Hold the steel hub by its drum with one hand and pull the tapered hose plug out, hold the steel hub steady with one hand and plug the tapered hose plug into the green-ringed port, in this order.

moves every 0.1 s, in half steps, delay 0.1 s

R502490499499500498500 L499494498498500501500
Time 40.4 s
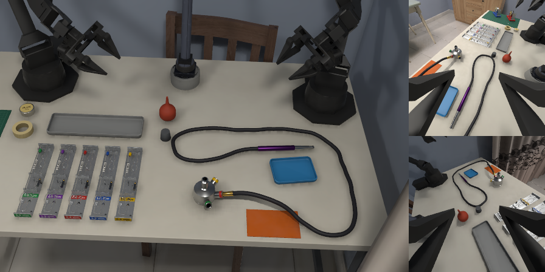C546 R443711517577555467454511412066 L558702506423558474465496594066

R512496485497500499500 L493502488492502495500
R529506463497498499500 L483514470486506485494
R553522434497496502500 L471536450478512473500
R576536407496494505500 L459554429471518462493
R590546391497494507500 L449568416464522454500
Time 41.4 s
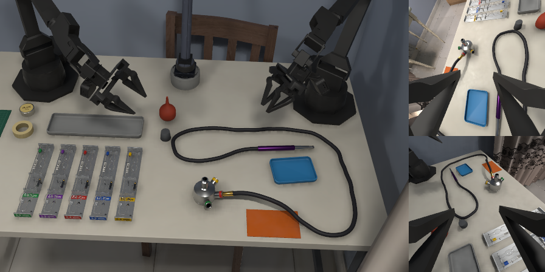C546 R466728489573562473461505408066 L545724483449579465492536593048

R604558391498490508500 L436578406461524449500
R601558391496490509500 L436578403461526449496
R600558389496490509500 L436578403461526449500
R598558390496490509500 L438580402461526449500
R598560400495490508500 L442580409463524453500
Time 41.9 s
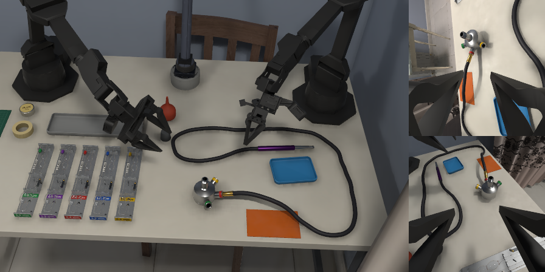C546 R484741468570567477466502406066 L535741466471583452522555581040

R597562417497490507500 L451578415467522459500
R587558440496492505500 L463568426475518468500
R574548463 L475554438482512478500
R554528480496496500500 L483534454487508487500
R534506490
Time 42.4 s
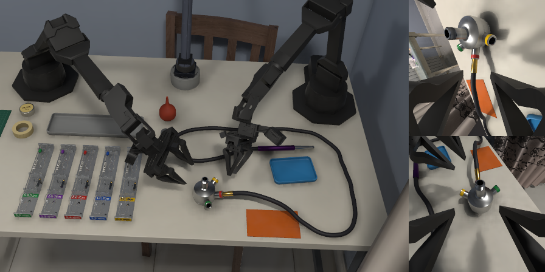C546 R498755456568571479470500404066 L529756453484580442542559569040

R520490494
hold
L494488490498500504497
R515484493 L496490483498498504500
R525496487 L500498474500496500496
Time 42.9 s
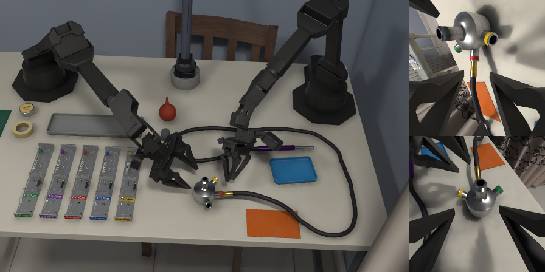C546 R500757455568571479471500404066 L529757452485580441544558568037

R535508480496500498500 L503504463502494499500
R541516479494500499500 L502510454505492497500
R542516480 L499512451
R541512486 L497514454503496501500
R536504489 L495512463
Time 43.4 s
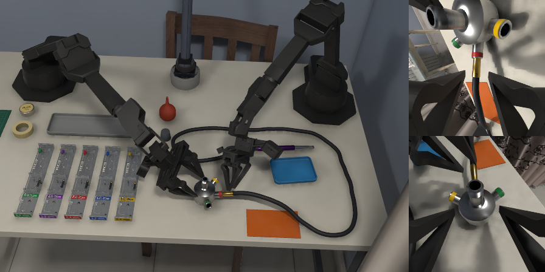C546 R505763452567571478470499404066 L529761446489582444543555572034

R530498491 L493508471
R522490493 L493500478
R516484495
hold
R511482498497500495460 L494486490
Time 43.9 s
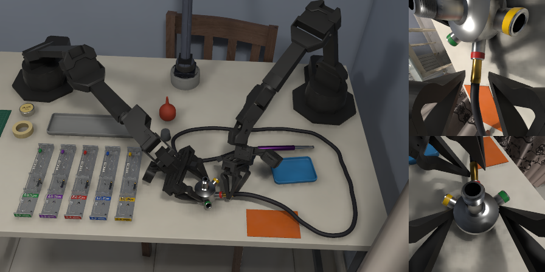C546 R508765451567571478471498404066 L529764443489583445542554573034

R509482499498500497460 L494486490
R509482499498500497460
R506482498498500497490
R506482498498500497490
R506482498498500497490
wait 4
R506490501 L493488485498502504494
R506498501499500498500 L492490484496504505490
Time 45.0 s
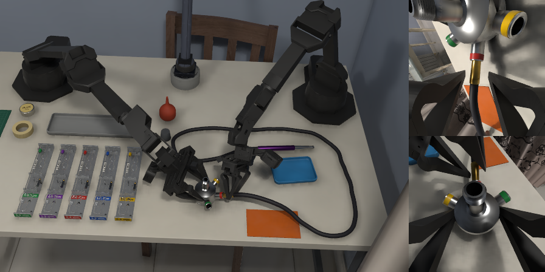C546 R509765451567571478471498404058 L529765443489583445542554573031

L492492479496508505500
R504500502 L493492478495508503500
hold
hold
hold
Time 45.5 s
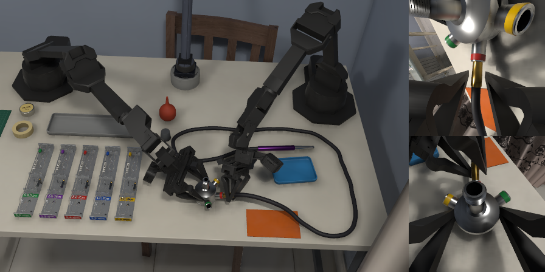C546 R509765451567571478471498404058 L529766441487582445545555571024

L494486490498502504476
hold
hold
hold
R501500502 L497482488495498503500
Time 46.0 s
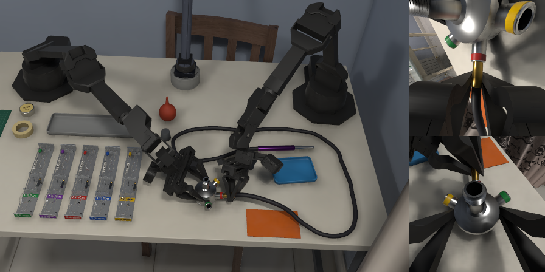C546 R509765451567570478471498404058 L529766441486582445546554570009

R494504494499500503500 L514466477492494503500
R484508486499502503500 L534448464490490504500
R478512481500502504500 L550438456489486502500
R475514480 L562434451
R485508488499502503500 L563430465492492505500
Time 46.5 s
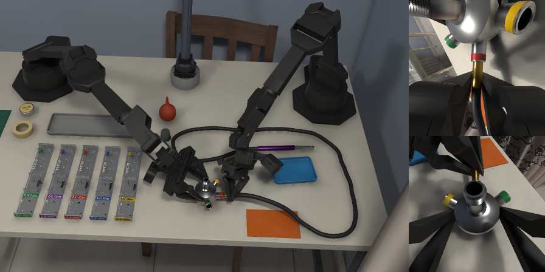C546 R508765450567570478470498405058 L532765439488582444544554571009

R502502503500498500500 L541436490494504509500
R505500508 L512446511
L503452508
hold
L500458496
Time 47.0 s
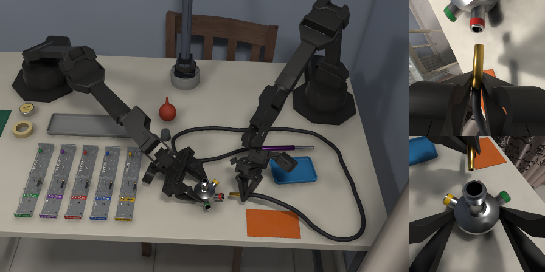C546 R508765450567570478470498405058 L538762439487582445545555571009

hold
hold
L491466478492512503500
L480474458490526499500
L468472435486542497500
L460478421485554495500
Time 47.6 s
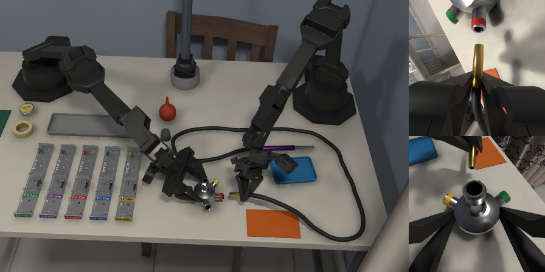C546 R508765450567570478470498405058 L536760436482582445554555564009

L455480425488560496500
L453478430491564501500
L450478439495564503500
L449480445497564507500
L443486451500564507500
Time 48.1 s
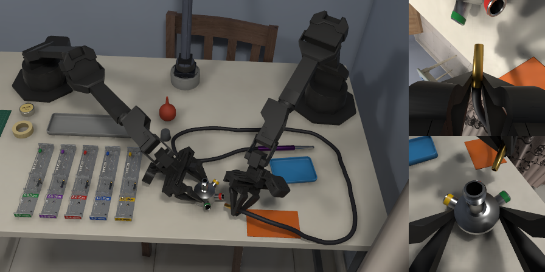C546 R508765450568570478470498405058 L527760425462581455579554530009

L441490455500566507500
L438496461502566506500
L440492469499562506500
L447470484495548508500
L460444497491532508500
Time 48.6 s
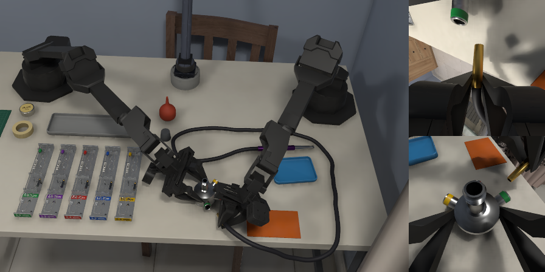C546 R508765450568570478470498405058 L517762419446581476584555496009

L472438501
L482446502492508505500
hold
L488454496
hold
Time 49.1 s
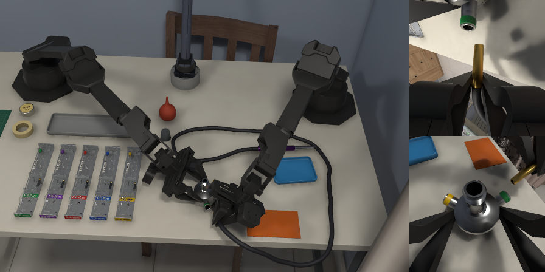C546 R508765450568570478470498405058 L514760421444580480583556490009

L484458501
L478462509493504504500
L471464514
L469466515
L473464510
L477460505
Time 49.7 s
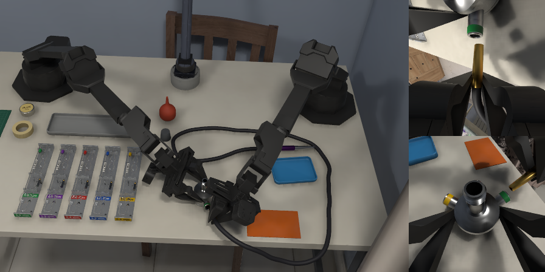C546 R508765450568570478470498405058 L511761423443580481582556489009

hold
hold
L491460496
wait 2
L492460495490504504500
L492458495488506503500
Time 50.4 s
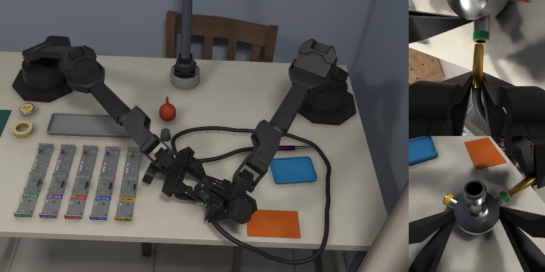C546 R508765450568570478470498405058 L510761424443580481582556489009

L491458496488510503500
L489460498488508503500
L489464502493504504500
L491468508500500504500
L490460511499498506500
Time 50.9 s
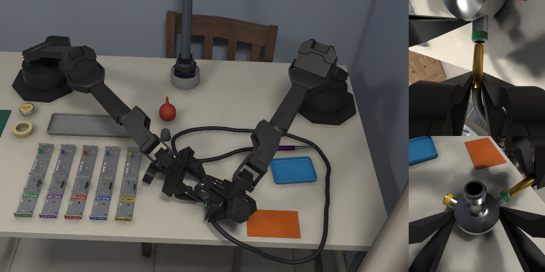C546 R508765450568570478470498405058 L509761424443580481582555485009

L491450508497496507500
L488446507
L487442506
hold
hold
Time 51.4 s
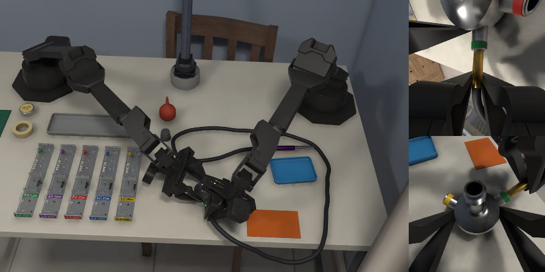C546 R508765450568570478470498405058 L509762426444581483583555488009

hold
L489436498
hold
L487438499
L487438499491500508500
R504500507 L487440501
R504498502498500501500 L485446507
R495494492498502501500 L474474526496504505500
R482490476496506500500 L459510547503510501500
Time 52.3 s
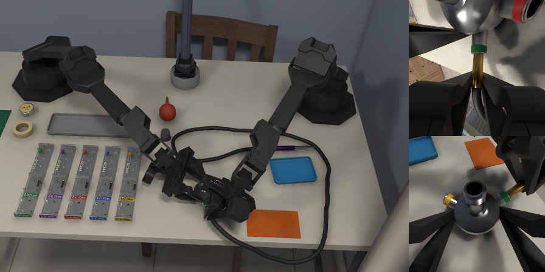C546 R508765450568570478470498405058 L509763427443581483582556489009

R473484461494508499500 L449524565508516497500
R461482446492510498500 L436536586512520497500
R458480441 L434536589514520496500
R458480441490510499500 L431530589512520497500
L435536588
L439544586514520496500
L439542586
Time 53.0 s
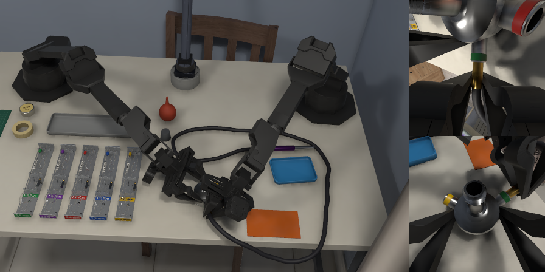C546 R508765450568570478469499405058 L509764429443581483582556489009

L437538587
L435536588
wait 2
R476486466493504500500 L450518560508516497500
R493492488496500500500 L468496532503510501500
R507498507498496501500 L489456493493502504500
R518502522499494503500 L507422462484496508500
R521504525 L509422459482494509500
R521504525501494502500 L509430461485494510500
hold
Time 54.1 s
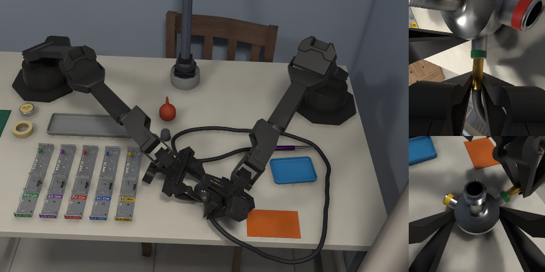C546 R508765450567571477470498405058 L509763427443580482582556489009

hold
hold
hold
R514500515500496500500 L499460479490502504500
R509498511 L497474481494502502500
R508498509 L499480479
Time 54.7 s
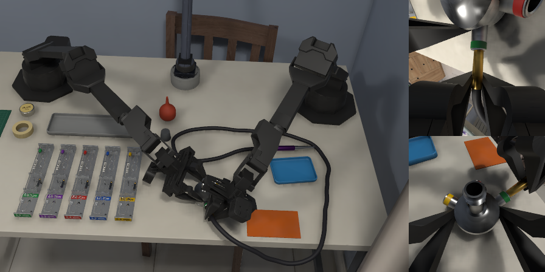C546 R508765450567571478470498405058 L510762425442579480582557489009

L498486482
L498484482
L499478484498498504500
hold
hold
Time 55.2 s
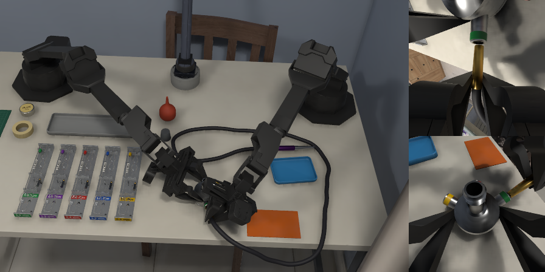C546 R508765450567571478470498405058 L510762424443580481582556489009

hold
hold
L496472490498502504500
L495468492
R509498506500498500500 L495468492
L495470492
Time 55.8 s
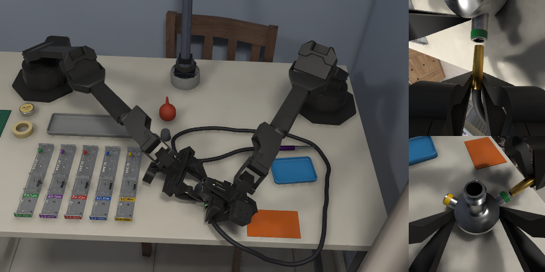C546 R508765450567571478470498405058 L510761424442580482582557489009

hold
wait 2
L497478495494504502500
L496478498493508500500
L494480502492510498500
L489482505492510498500
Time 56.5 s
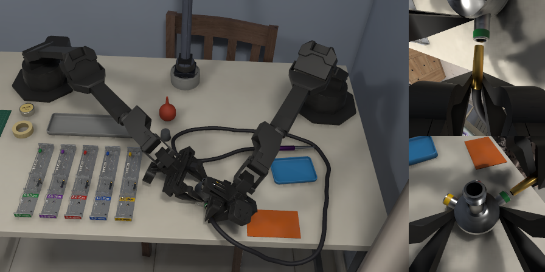C546 R508765450567571478470498405058 L510761424442580483582556487009

L487482506494508499500
L485480507
L487466506495502503500
L489452505493498507500
L490452506494496509500
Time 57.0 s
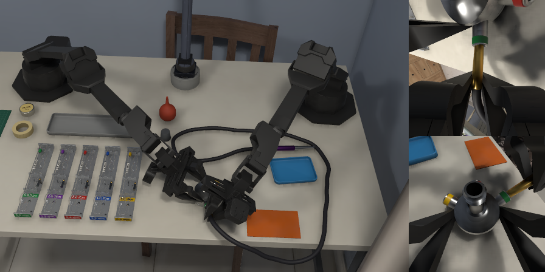C546 R508765450567571478470498405058 L509761425443581484582555484009

L491450508495494510500
L492446505494496509500
hold
hold
hold
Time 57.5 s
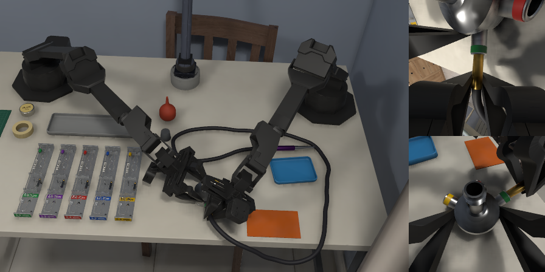C546 R508765450567571478470498405058 L509763427443581485582556488009

L490444499493498507500
R505498504 L488454507495498508500
R493492488497502499500 L477486531500504504500
R480488468494506499500 L463518557507512500500
R466482450493510497500 L445536582512518497500
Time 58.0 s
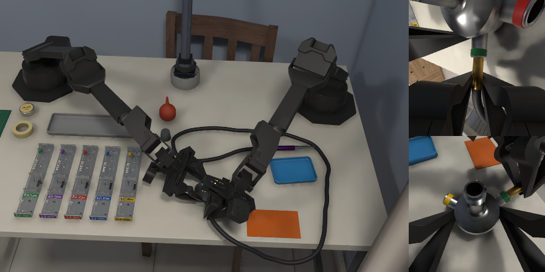C546 R508765450567571478470499405058 L509764428442580485582557489009

R455478436491512496500 L434548601516522495500
R453478433 L431544601516522495500
L429540602
L435550598
L439560598516522492500
L439556598
L436552597515524493500
L435550598
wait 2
R454478435 L432542598513524494500
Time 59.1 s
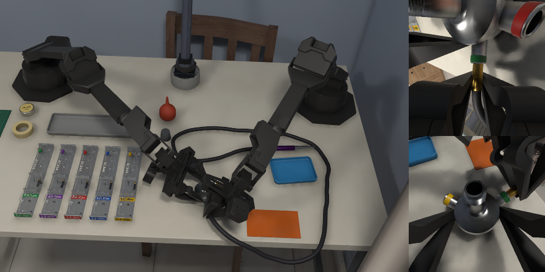C546 R508765450567570478469500405058 L509764429442580486581557490008

R455478436 L428536600511524495500
L426530599507524496500
R454478435 L421526602505524497500
L419524604504526495500
L417522605504526495500
L419526604507528496500
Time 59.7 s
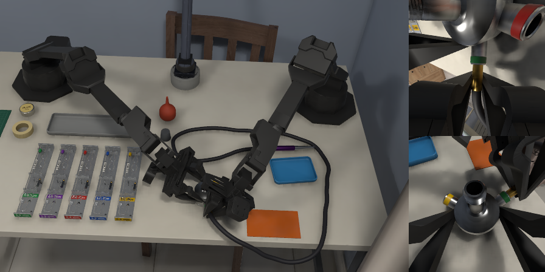C546 R508765450568570478470499405058 L509764429442580484581557489008

L419530604511528495500
L422532601514526496500
R455478436 L426534599517526496500
L427536598
hold
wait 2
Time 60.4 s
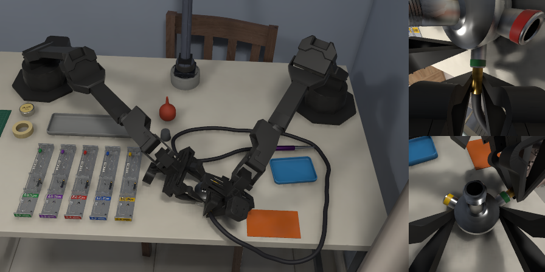C546 R508765450568570478470499404058 L509765430442580485581557489008

R473486461494508499500 L450522563508516497500
R489494486497502499500 L473506532503510501500
R503498505498500501500 L494468494493502504500
R515502519501496502500 L512432464484496508500
R517504523 L515430460484494508500
L515436460
L513438461485494507500
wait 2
R513478509498498497500 L505454478489498505500
R510456496494500494500 L496466490493500504519
R507450493493500493500 L496468493
